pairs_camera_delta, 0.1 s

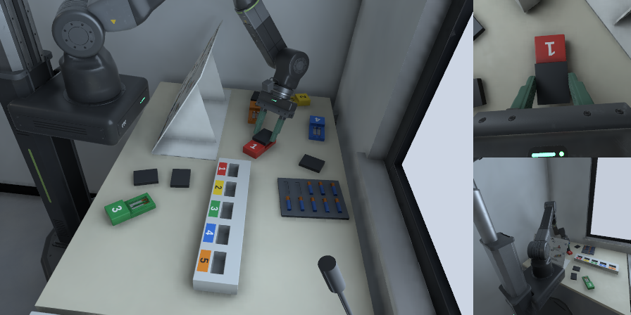R 88 -72 1088, -33 90 27, -79 -42 44, 49. Base. Camera 675, 5 -77 -64

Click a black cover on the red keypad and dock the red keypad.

position x=-1 y=+7 z=+5 grip=-10 | base forward=+0 left=+0 turn_left=+0.0
